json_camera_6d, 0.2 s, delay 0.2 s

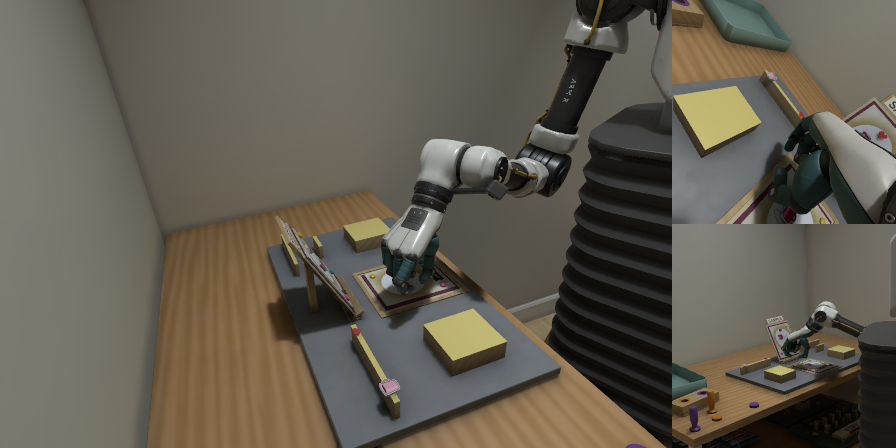R 134 110 674, 6 92 39, -69 31 -65, 13, tips 17 28 106, 17 67 108, 6 43 74, -10 40 66, -22 39 59. Base. Camera 484, -9 -88 -46
{"arm": {"position": [0.134, 0.110, 0.674], "rotation": [0.718, 0.233, -0.656, -0.694, 0.314, -0.648], "gripper": 0.013, "thumb": [0.017, 0.028, 0.106], "index": [0.017, 0.067, 0.108], "middle": [0.006, 0.043, 0.074], "ring": [-0.010, 0.040, 0.066], "little": [-0.022, 0.039, 0.059]}, "base": [0.000, 0.000, 0.000]}

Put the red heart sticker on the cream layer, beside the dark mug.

{"arm": {"position": [0.070, 0.143, 0.619], "rotation": [0.860, 0.293, -0.418, -0.504, 0.356, -0.787], "gripper": 0.013, "thumb": [0.017, 0.028, 0.106], "index": [0.017, 0.067, 0.107], "middle": [0.006, 0.043, 0.074], "ring": [-0.010, 0.040, 0.066], "little": [-0.022, 0.039, 0.059]}, "base": [0.000, 0.000, 0.000]}
